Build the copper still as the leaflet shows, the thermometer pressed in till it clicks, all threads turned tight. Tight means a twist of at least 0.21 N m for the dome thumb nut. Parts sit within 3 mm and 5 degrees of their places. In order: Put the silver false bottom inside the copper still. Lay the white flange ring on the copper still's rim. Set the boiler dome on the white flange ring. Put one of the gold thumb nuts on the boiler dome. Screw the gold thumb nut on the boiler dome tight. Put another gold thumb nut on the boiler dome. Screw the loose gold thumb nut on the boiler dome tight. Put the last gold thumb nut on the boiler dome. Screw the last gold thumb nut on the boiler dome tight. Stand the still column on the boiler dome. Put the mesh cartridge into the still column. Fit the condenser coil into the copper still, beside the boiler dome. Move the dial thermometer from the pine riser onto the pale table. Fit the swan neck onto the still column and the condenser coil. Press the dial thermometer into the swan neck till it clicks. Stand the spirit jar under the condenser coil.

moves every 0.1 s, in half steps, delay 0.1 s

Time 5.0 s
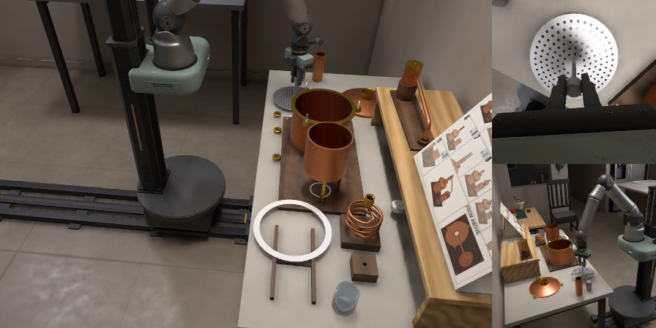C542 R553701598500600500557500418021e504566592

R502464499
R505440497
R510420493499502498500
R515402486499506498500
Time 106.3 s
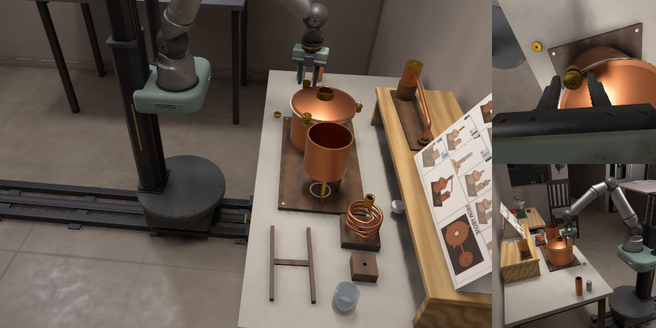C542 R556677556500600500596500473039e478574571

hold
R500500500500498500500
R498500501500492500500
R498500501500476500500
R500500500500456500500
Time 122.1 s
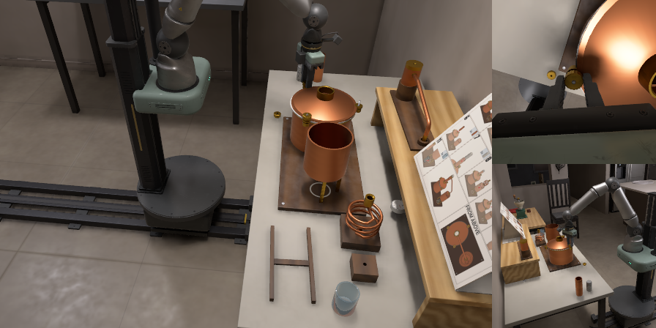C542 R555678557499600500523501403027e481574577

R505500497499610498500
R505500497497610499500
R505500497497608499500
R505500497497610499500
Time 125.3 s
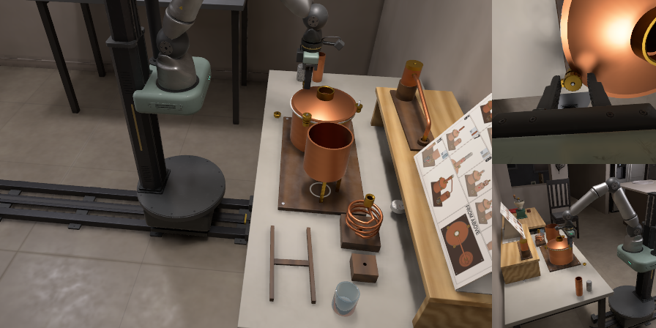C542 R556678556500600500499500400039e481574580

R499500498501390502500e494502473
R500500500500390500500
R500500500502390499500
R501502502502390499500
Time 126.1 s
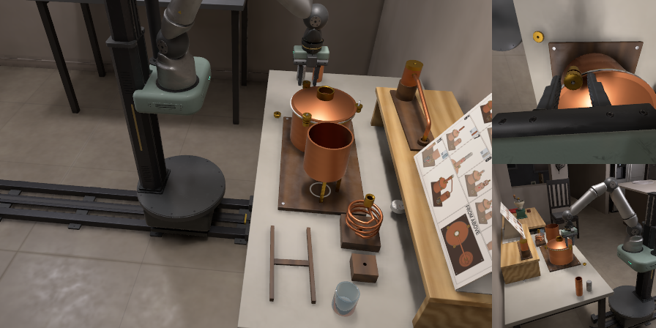C542 R556678556499600500600501507039e479575570

R500500500500444500500
R500500500502464499500
R500500500500480500482
R500500500500494500500
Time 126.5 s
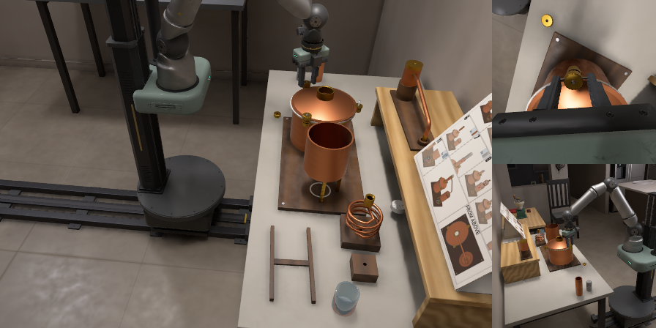C542 R556678556500600500590500544039e478575568

hold
R500500500
hold
R500500500500502500493
hold
R500500500500500500500
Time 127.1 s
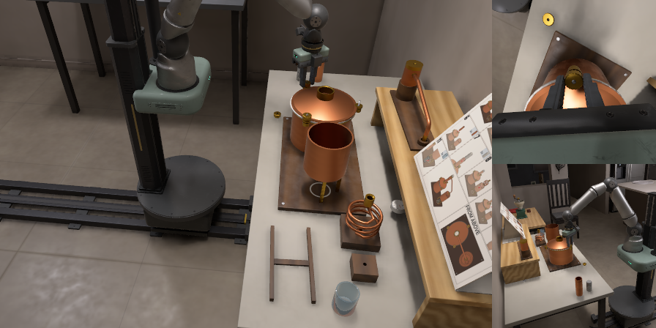C542 R556678556500600500590500545027e478575568

hold
hold
R500500500500526500500
R500500500500554500500
R500500500500578500500
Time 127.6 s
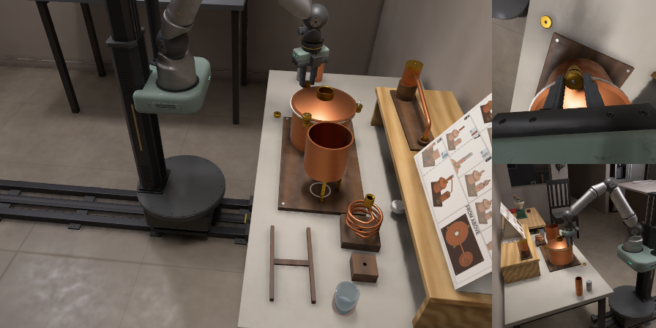C542 R556678556500600500595500532027e478575568

R501500502500594500500
R501500502500602500500
R503500501500604500500
R503500501498604501500
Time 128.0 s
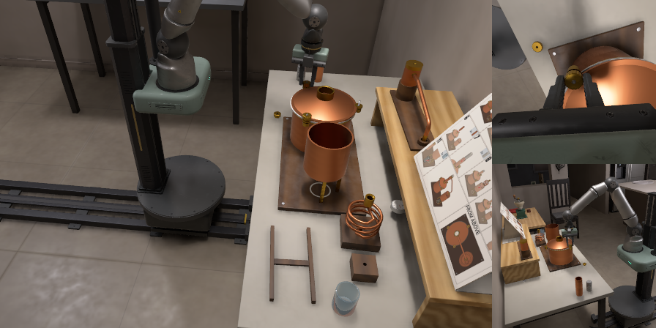C542 R556678556500600500593500462027e479574572

R503500501498604501500
R504500499500604500500
R504500499499604498500
R504500499499604498500
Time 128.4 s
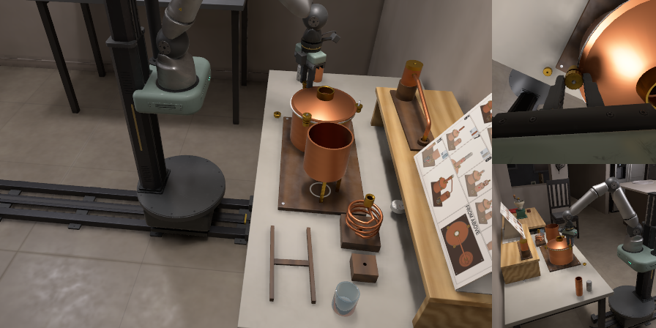C542 R555678557499600500529501404027e481574578

R504500499499606498500
R506500498497606499500
R505500497497604499500
R505500497497604499500
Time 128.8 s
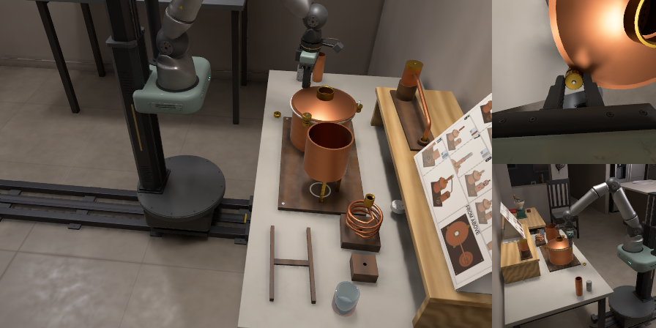C542 R555678557499600501461500408027e482574581

R505500497497604499500
R504500495497604499500
R504500495497604499500
R504500495497604499500
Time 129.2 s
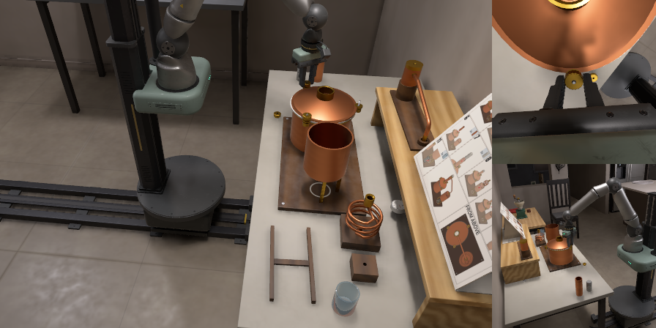C542 R556678557499600501407500463027e483574585

R503500493497602499500
R503500493498588501500
R501500494498572501500
R501500494498556501500
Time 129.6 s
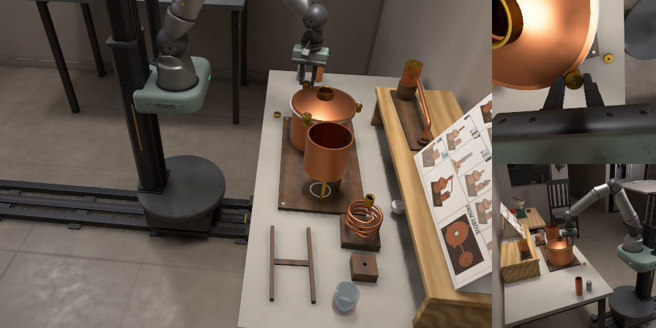C542 R556678557500600501405499531027e484574589

R501500494498542501500
R501500497498532501500
R502500499497526499500
R503500501499514498500
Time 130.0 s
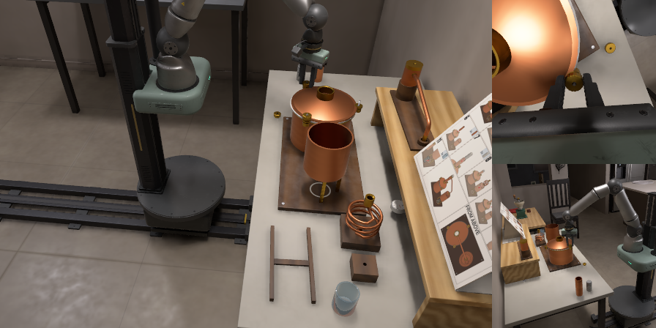C542 R556678556499600500419499558027e485575591

hold
hold
R504500499500516500500
R504500499500532500500
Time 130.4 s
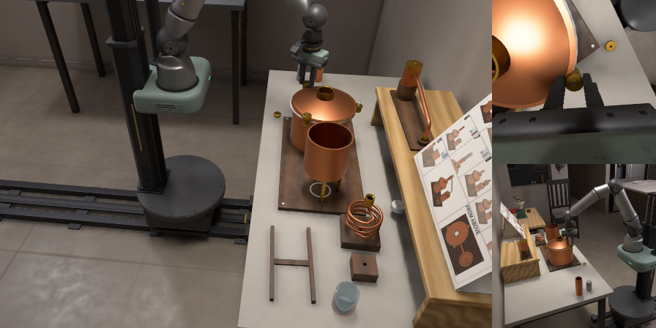C542 R556678556499600500422500562026e485575591

R504500499500538500500
R503500498499538498500
R503500498499540498500
R503500498500540500500
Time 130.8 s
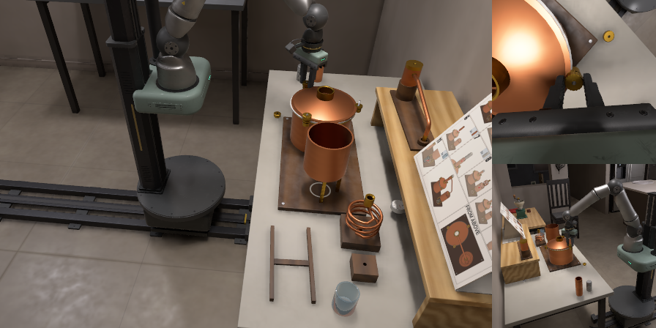C542 R556678557499600500441500581027e486575593

R503500498500534500500
R501500497499528498500
R501500497499518498500
hold
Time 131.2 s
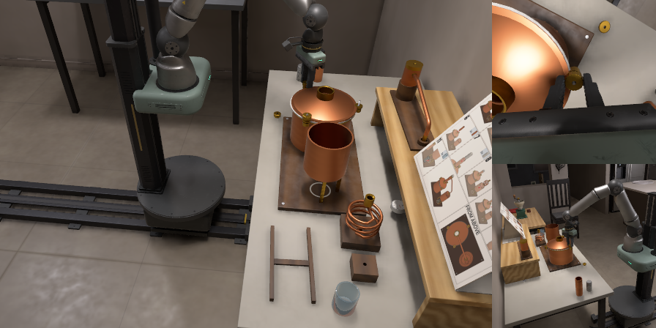C542 R556678557500600500461500592027e486575594

R503500498500502500504
hold
hold
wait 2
R501500497500514500500
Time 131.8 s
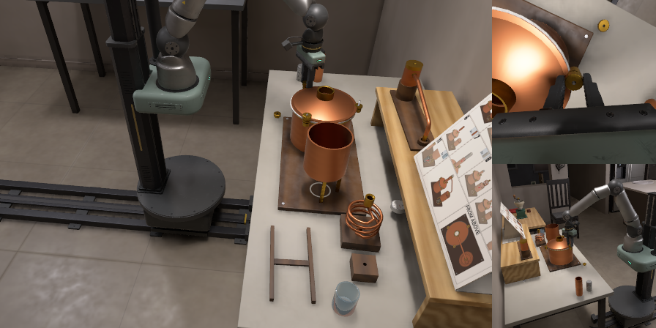C542 R556678557499600500463499593027e487575594

R501500497500530500500
R501500497499536498500
R503500498499538498500e501500502
R501500497500536500500
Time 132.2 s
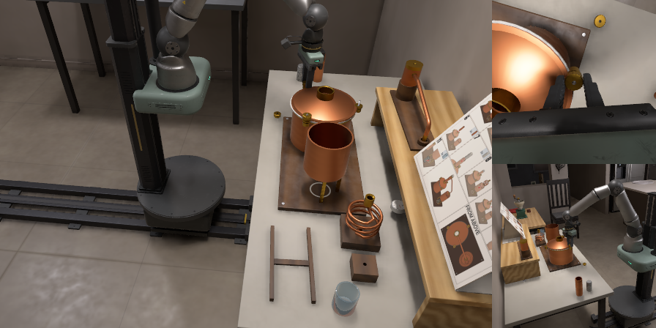C542 R556678557500600500479500598027e487576595

R501500497498530501500
R501502497498518501500
hold
hold
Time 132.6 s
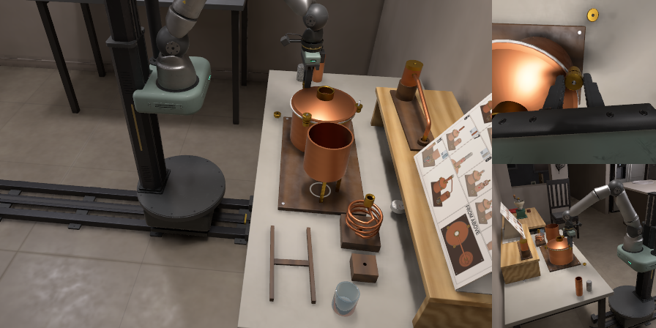C542 R556678557499600500499500600027e487576596

R501500497500500500513
hold
hold
R500502500
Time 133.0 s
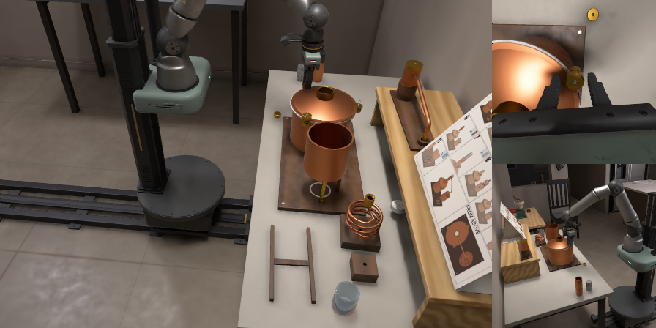C542 R556678556499600500500500600040e487576596

R500498500
R497482502
R492466503500496500500
R481460508500482500500
R468464514500466500500
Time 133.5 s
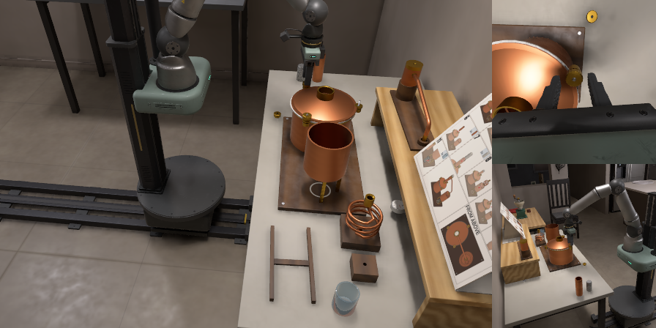C542 R555673557499600500497500600040e485575596

R462476518500450500500
R463490517500436500500
R465504516500430500500
R467512515500428500500
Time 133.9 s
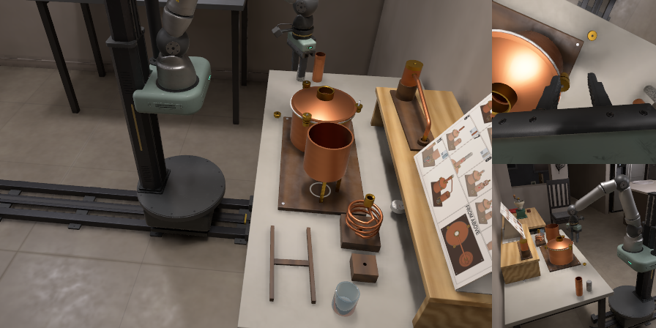C542 R547669560500600500457500590040e475570595

R472520516501428502500
R476526514501428502500
R478532514502430499500
R480536513502430499500
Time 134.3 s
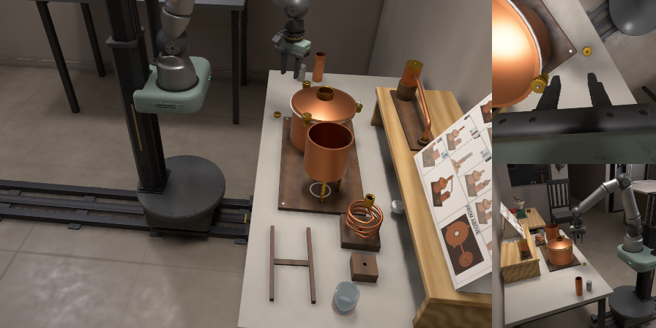C542 R541674564499600500416500554040e470568593

R482540512500428500500
R485546510500428500500
R488550510500428500500
R488556510500428500500
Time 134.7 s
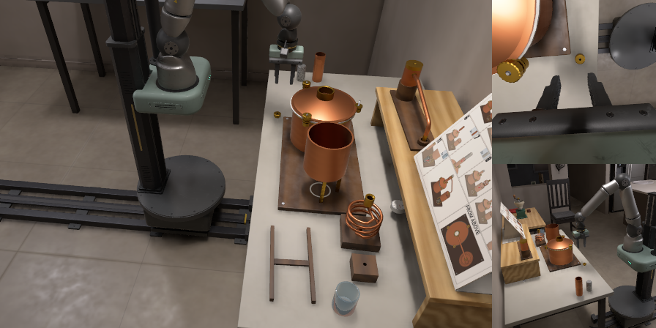C542 R537685567500600500400500496040e472568592

R488564510501430502500
R489570509501434502500
R493570507500450500500
R493564507500468500500
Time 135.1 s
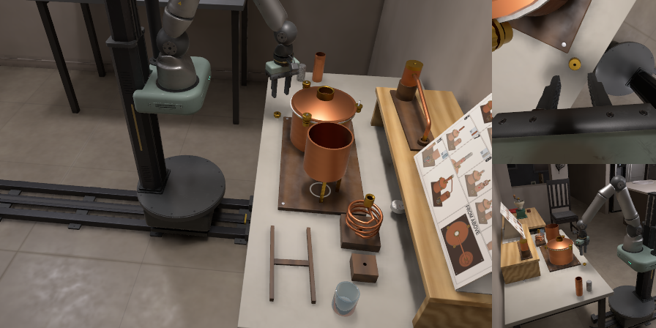C542 R535698568499600500411499454040e478571590

R496548505500482500500
R497534502
R499518503
hold
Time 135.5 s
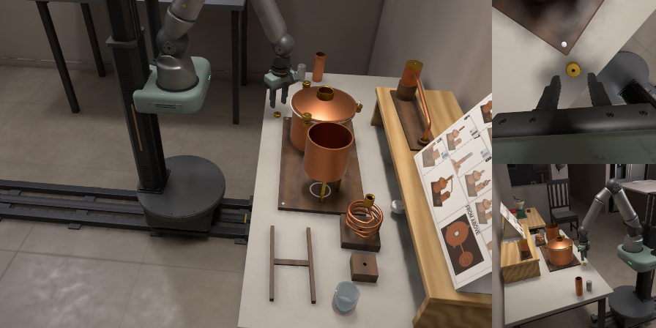C542 R534708569499600500417499444040e486575588

hold
hold
R500516500499498498500
R500532500
R500542500
